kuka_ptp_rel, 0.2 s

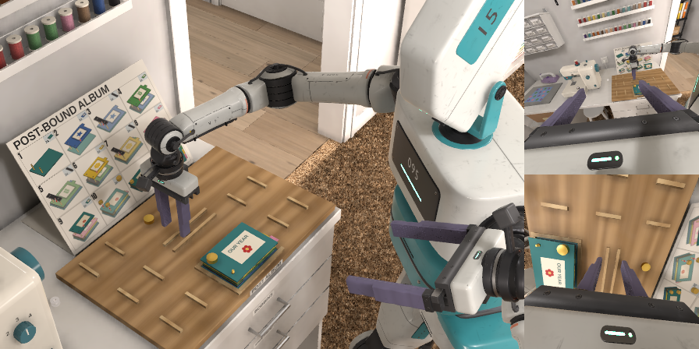R joints 71 40 -70 72 -106 92 -12, 558 -298 78, -1 0 -100, 65 -76 0, 45. L joints 26 64 51 140 -60 90 15, 297 230 481, 66 -66 -37, -72 -69 -6, 128. Torso joints 363. Base. Camera 609 899 1279, -15 -73 -66, -98 21 -1

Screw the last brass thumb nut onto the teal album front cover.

R: PTP_REL {A1 1.38, A2 -0.69, A3 -1.03, A4 -6.23, A5 0.64, A6 -1.33, A7 -20.28}
